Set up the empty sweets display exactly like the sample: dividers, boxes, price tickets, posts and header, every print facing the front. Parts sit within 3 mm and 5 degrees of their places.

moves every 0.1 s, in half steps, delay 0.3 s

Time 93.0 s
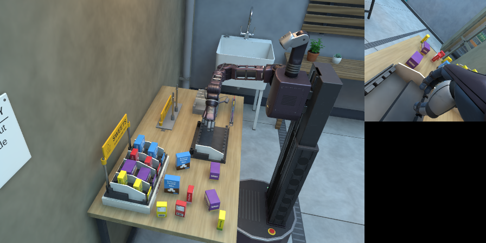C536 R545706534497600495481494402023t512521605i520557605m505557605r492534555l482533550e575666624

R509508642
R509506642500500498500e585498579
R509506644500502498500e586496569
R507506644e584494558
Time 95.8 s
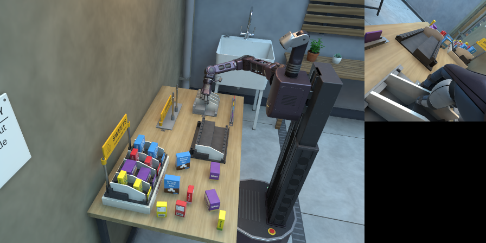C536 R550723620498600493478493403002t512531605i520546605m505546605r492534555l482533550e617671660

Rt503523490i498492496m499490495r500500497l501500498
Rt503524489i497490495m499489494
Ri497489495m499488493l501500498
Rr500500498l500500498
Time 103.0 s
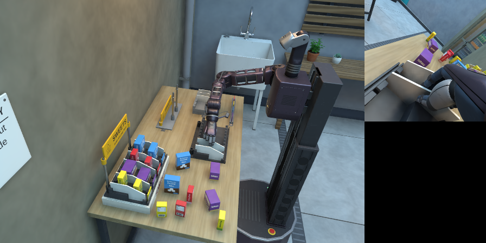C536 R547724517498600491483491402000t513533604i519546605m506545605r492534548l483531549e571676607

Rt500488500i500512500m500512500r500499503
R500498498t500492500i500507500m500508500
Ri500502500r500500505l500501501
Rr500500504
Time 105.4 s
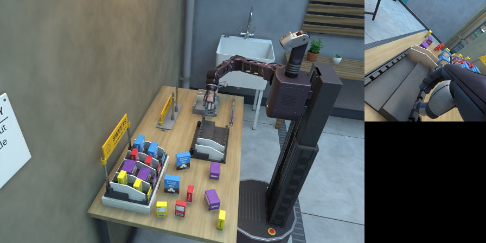C536 R550708578498600492480492402024t513521604i520557605m505558605r492534555l483533550e599667652

R506506638e561494529
R506506634502502500500e552496522
R505506624502502500500e544494517
R504514599
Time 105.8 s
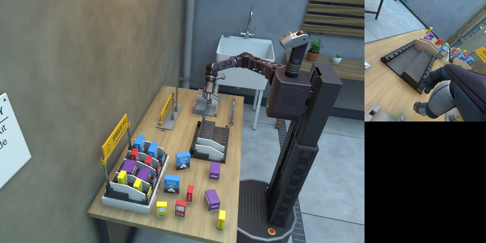C536 R552709607499600493479493403024t513521604i520557605m505558605r492534555l483533550e614665660

R502522565
R502524532
hold
hold
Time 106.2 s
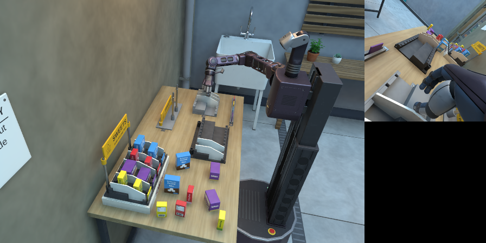C536 R553712628499600493478493403024t513521604i520557605m505558605r492534555l483533550e620665662

hold
hold
R500500498
R500512498t500505500i500496500m500495500
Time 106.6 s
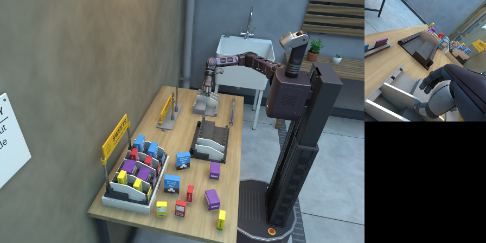C536 R553714630499600493478493403024t513521604i520557605m505558605r492534555l483533550e621666662

R500532498
R498544498t500505500i500496500m500495500
R498544498t500504500i500496500m500495500
R500532498500500502500t500504500i500496500m500495500
R500516498t500504500i500495500m500495500
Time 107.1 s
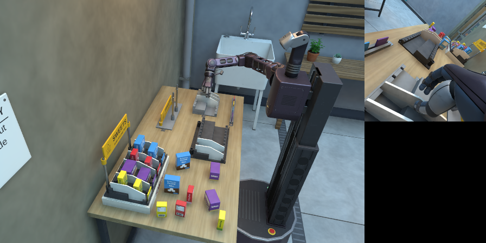C536 R553718630499600493478493403016t513525604i520554605m505554605r492534555l483533550e620668662

Rt500504500i500495500m500495500
Rt500504500i500495500m500495500
Rt500504500i500495500m500495500
Rt500502500i500495500m500499500
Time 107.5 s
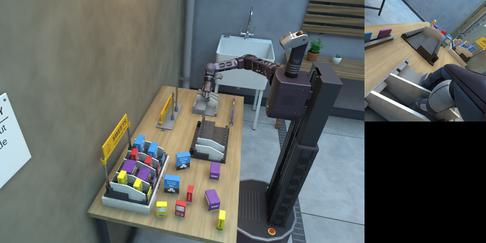C536 R552723630498600493478493403006t513529604i520549605m506548605r492534555l483533550e620670661

R502500498t500508497i499497498m499496497l500500499
Rt502517493i498493496m499492495r500500498l500500498
Rt503524488i497491494m499489493
Rt503522489m499489494r500500497l500500498
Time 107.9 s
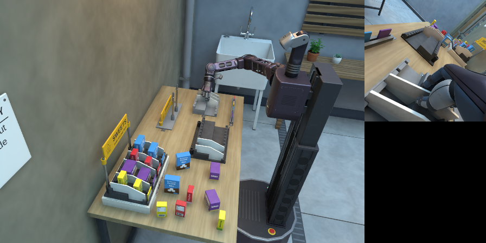C536 R552723630498600493478493403001t513531605i520545606m506545606r492534555l483533550e620670662

Ri498490496l501500498
Rt502521490m497488494r500500498
Rr500500498l500500498
R500498498
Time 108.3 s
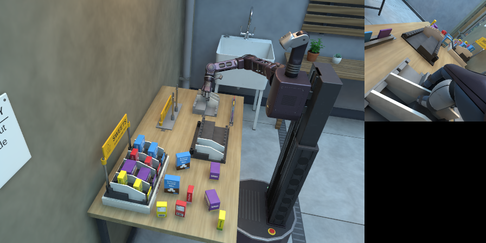C536 R552723630498600493478493403000t513534604i519545604m506545605r492534553l482533548e620670662

Rr500500498l500500498
hold
Rr500500498l500501498
hold
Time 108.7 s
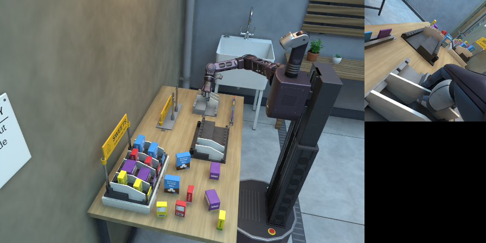C536 R552723630498600493478493403000t513534604i519545605m508544605r492534550l482533545e620670661

hold
Rr500501499l501499503
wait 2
Rl501499502
hold
Rl501499502
